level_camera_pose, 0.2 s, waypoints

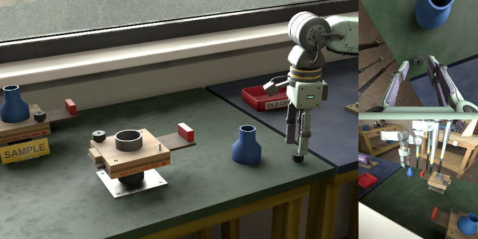R 255 492 1000, 0 100 0, -6 0 100, 45. Camera 542, -1 40 92, 100 2 0
R564623500500600500494500600045

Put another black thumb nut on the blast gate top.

R564624500500600500494500600045
